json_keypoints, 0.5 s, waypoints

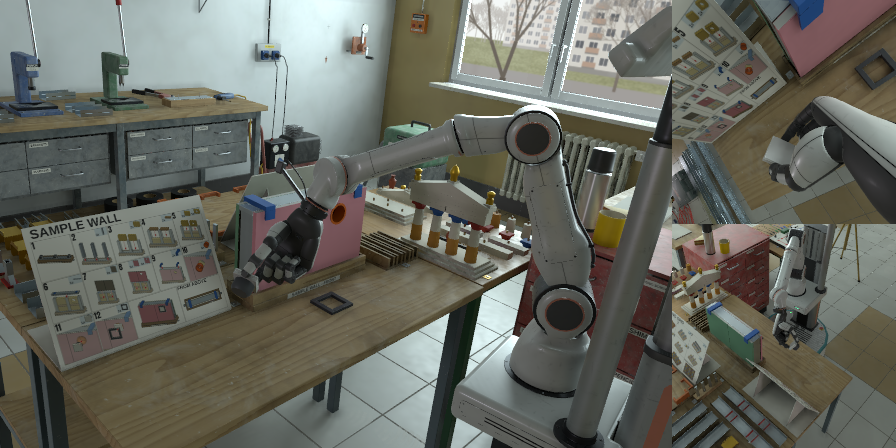R 621 351 179, 4 88 -47, 39 -45 -81, 28, tips 21 33 176, 21 101 178, 9 64 89, -14 60 80, -31 59 73. Base. Camera -182 1142 759, 55 -75 -36, -78 -62 9
{"arm": {"points": [616.8, 245.8, 235.4, 612.0, 362.3, 198.2, 630.8, 340.6, 159.2], "thumb": [21.3, 32.8, 176.1], "index": [20.6, 101.2, 177.6], "middle": [8.8, 63.9, 89.2], "ring": [-14.1, 60.2, 80.0], "little": [-30.9, 59.3, 72.7]}, "base": [0.0, 0.0, 0.000]}

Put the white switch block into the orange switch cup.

{"arm": {"points": [579.6, 137.3, 217.8, 617.2, 252.3, 211.4, 617.7, 245.5, 178.7], "thumb": [23.3, 66.8, 166.1], "index": [26.5, 67.4, 167.8], "middle": [8.8, 64.0, 89.2], "ring": [-14.3, 60.5, 79.6], "little": [-30.3, 59.2, 72.7]}}
